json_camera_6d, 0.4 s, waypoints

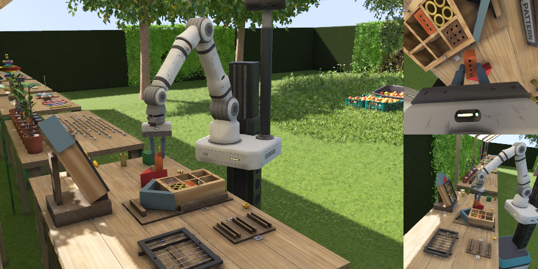R -168 73 1455, 3 97 26, -100 5 -7, 27. Base. Camera 594, -2 -97 -25
{"arm": {"position": [-0.168, 0.073, 1.455], "rotation": [0.081, 0.256, -0.963, -0.996, 0.045, -0.071], "gripper": 0.027}, "base": [0.000, 0.000, 0.000]}

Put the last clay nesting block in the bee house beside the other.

{"arm": {"position": [-0.021, 0.092, 1.375], "rotation": [0.510, 0.215, -0.833, -0.860, 0.154, -0.487], "gripper": 0.000}, "base": [0.000, 0.000, -0.001]}
